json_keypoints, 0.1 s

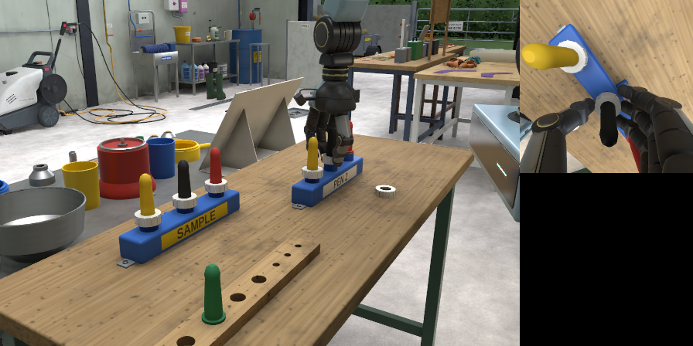R 438 -342 88, 0 0 -100, 54 -84 0, 41, tips 0 -31 176, 30 27 178, 0 33 178, -30 26 178. Base. Camera 348 837 425, 21 -93 -31, -98 -22 0
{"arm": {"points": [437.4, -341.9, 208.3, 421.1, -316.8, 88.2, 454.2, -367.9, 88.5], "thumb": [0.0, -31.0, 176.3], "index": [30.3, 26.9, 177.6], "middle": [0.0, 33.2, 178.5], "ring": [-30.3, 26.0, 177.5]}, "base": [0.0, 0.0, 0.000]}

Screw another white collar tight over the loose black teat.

{"arm": {"points": [438.4, -341.7, 207.2, 437.1, -318.5, 87.3, 439.8, -363.9, 87.1], "thumb": [0.0, -26.5, 175.3], "index": [30.3, 27.0, 177.6], "middle": [0.0, 25.9, 177.4], "ring": [-30.3, 26.1, 177.5]}, "base": [0.1, 0.0, 0.000]}
